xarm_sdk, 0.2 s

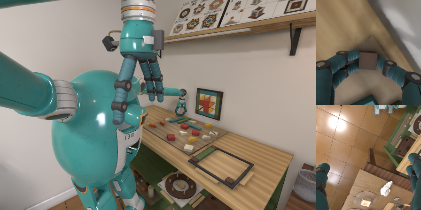R 327 -250 451, 0 0 -100, 0 100 0, 126, tips 0 -75 146, 12 74 147, -12 74 147. L 133 855 27, -10 20 -98, 92 40 -1, 26, tips 0 21 145, 12 -22 147, -12 -22 146. Base. Camera 472 -506 534, -38 88 -28, 92 39 0
right.set_servo_cartesian([326.8, -250.1, 450.9, 179.9, -0.1, 179.8])
right.set_gripper_position(850)
right.move_thumb(0.0, -74.9, 145.6)
right.move_index(11.5, 73.6, 146.7)
right.move_middle(-11.5, 73.6, 146.7)
left.set_servo_cartesian([132.7, 854.5, 27.0, -179.3, -12.7, 113.2])
left.set_gripper_position(173)
left.move_thumb(0.0, 20.9, 145.3)
left.move_index(11.5, -21.6, 146.7)
left.move_middle(-11.5, -22.1, 146.0)
base.move(0.0, 0.0, 0.0)

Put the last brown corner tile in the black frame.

right.set_servo_cartesian([326.8, -249.7, 451.1, 179.9, 0.0, 179.8])
left.set_servo_cartesian([133.8, 853.7, 31.0, -179.5, -12.7, 113.3])
left.set_gripper_position(67)
left.move_thumb(0.0, 10.8, 142.4)
left.move_index(11.5, -15.4, 144.7)
left.move_middle(-11.5, -15.0, 145.0)
base.move(-0.1, -0.1, 0.0)
